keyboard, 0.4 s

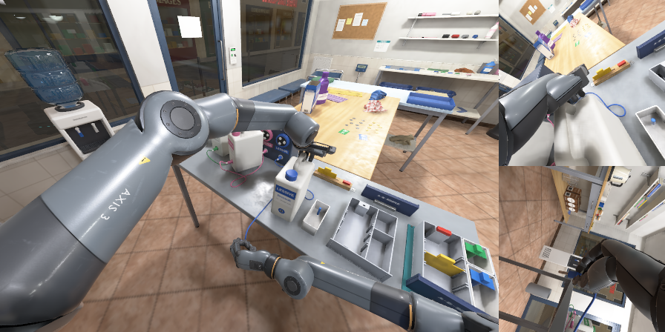R -27 598 287, -28 38 88, -96 -8 -28, 7, tips 20 35 124, 25 60 124, 6 57 125, -13 40 67. L 216 408 504, 0 100 0, -51 0 -86, 0, tips 58 -90 67, 27 -87 124, 6 -88 124, -16 -89 121. Base. Camera 1476, 0 63 77, 100 0 0

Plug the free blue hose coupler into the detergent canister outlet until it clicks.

R> d4 r22 i1 q16 l15 x7
